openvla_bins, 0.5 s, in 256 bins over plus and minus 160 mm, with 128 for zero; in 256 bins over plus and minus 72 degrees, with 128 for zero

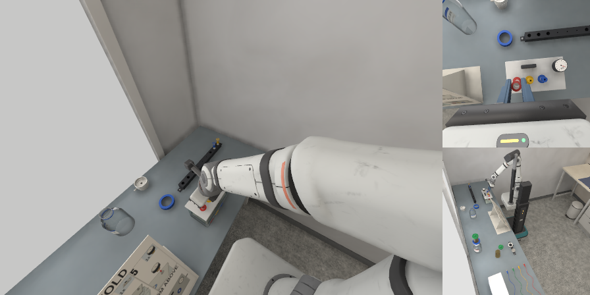R -79 181 555, -32 50 81, 53 -61 58, 20. Base. Head 33 46. Camera 755, 0 -69 -72

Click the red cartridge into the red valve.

127 131 130 128 128 128 0 128 128 128 128 128
